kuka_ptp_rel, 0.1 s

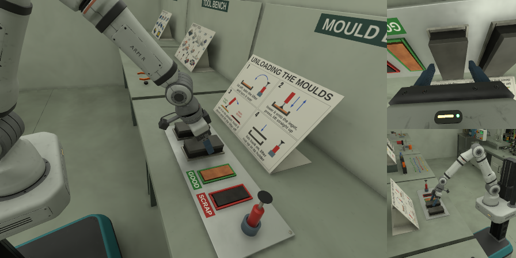R joints 21 22 115 14 17 -21, 592 -190 48, 44 -9 -89, 21 98 0, 78. Torso joints 426. Base. Camera 256 -567 452, 49 65 -58, 83 -54 9

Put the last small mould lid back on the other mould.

PTP_REL {A1 0.08, A2 -0.44, A3 0.12, A4 -0.13, A5 0.32, A6 0.07}
GRIP(110.0)
